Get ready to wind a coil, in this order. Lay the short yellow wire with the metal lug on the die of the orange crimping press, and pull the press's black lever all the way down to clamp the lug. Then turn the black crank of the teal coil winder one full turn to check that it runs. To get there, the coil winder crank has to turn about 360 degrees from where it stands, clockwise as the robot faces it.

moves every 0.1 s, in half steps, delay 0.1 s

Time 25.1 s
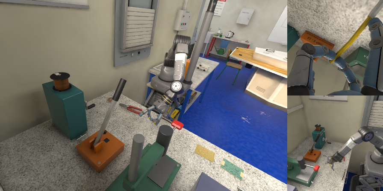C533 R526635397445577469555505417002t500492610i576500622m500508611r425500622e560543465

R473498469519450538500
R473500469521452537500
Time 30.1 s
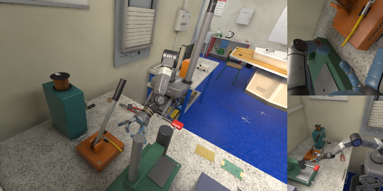C533 R502635366445549432551584518030t500478611i596500608m500522611r404500609e547562456

Rt500472514i486500510m500529514r514500510
Rt500460510i480500512m500539511r520500512
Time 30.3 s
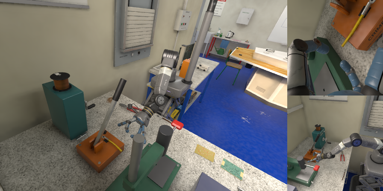C533 R502635367445549432551584518042t500472617i593500611m500528617r407500611e547562456

Rt500463503i482500510m500536504r518500510
Rt500476499m500526499
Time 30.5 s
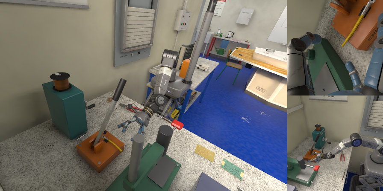C533 R502635366445549433551584518095t500445625i581500619m500553626r419500619e547562456

Rt500488498m500514498
hold
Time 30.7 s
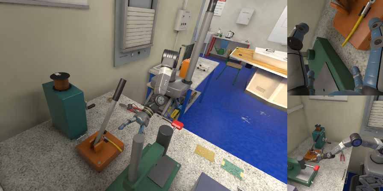C533 R502635366445549433551584518121t500432624i575500622m500567625r425500622e547562456

hold
R511476526506506500500t500509500i488500500m500490499r511500500
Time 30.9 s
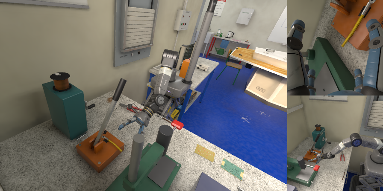C533 R502635366445549433551584518126t500427623i573500623m500573624r427500623e547562456

R523452549513510502500t500512500i487500500m500488499r512500500
R531432568520514502500t500511499i489500499m500490499r511500499
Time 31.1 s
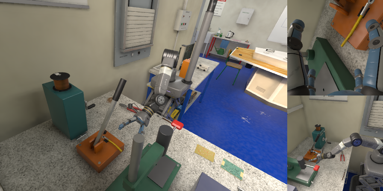C533 R503632370443551436551583520120t500433624i566500624m500566624r433500624e549556459

R534426577523518501500t500508499i489500499m500490499r510500499
R536424581524518496500t500506500i488500500m500488500r511500500
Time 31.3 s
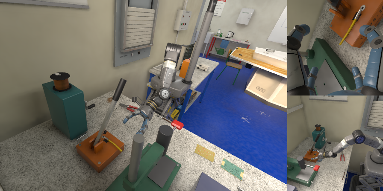C533 R506625377439554442552582523107t500440623i559500623m500560623r440500623e553546463

R536424581525516492500t500505500i487500500m500488500r512500500
R531418580521516487500t500506500i487500500m500488500r512500500
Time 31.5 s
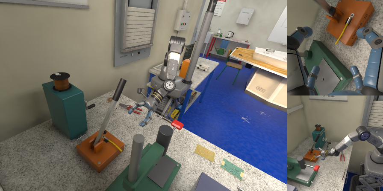C533 R510617385437560451554580527096t500444623i552500623m500553623r447500623e556538469

R524412576517516482500t500507500i487500500m500488500r512500500
R504404562511518475500t500508500i488500500m500488500r512500500
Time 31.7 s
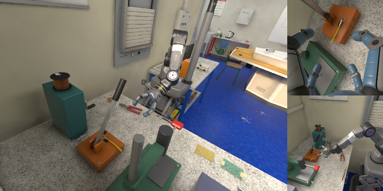C533 R513608393437566458560575529085t500447623i544500623m500546623r454500623e558531477

R484398546502518470500t500509500i494500500m500488500r512500500
R463400523493514467500t500509500i495500500m500495500r505500500
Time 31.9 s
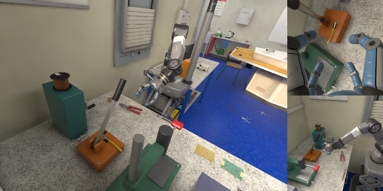C533 R513600398440571463566570527076t500451623i539500623m500541623r459500623e558529480

R446402503486512465500t500511500i496500500m500495500r505500500
R433406489480506467500t500503500i498500500m500498500r502500500
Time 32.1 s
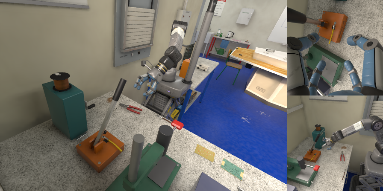C533 R509588400449578464577560520064t500458623i536500623m500535623r465500623e554526486

R430416481476498468500t500506499i489500498m500488497r512500497
R432446474480494473500t500505500i499500500m500499500r501500500
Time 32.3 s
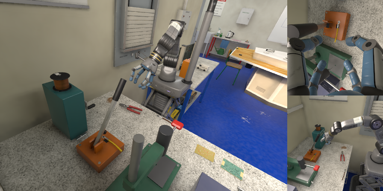C533 R501578398458581459585552514058t500461623i534500623m500533623r467500623e549527485

R441480469485492480500
R453512467490494489500t500503500i497500500m500498500r502500500
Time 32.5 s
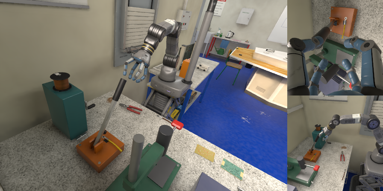C533 R494574395467582453589544513050t500465623i530500622m500529622r470500622e544531482

R464530470t500501500i502500500m500502500r498500500
R475532475
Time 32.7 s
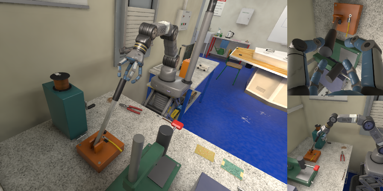C533 R490576391470581450590541514049t500467623i530500623m500530623r470500623e540535478

R481526481t500504501i496500501m500496501r499500501
R489514491t500504500i496500500m500496500r499500500
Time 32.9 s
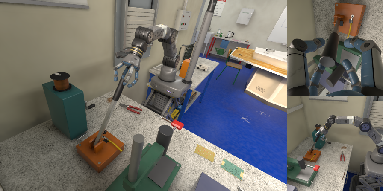C533 R488579389470581450590541514050t500467623i531500623m500531623r469500623e539537477

Rt500505500i496500500m500496500
Rt500506500i495500500m500495500
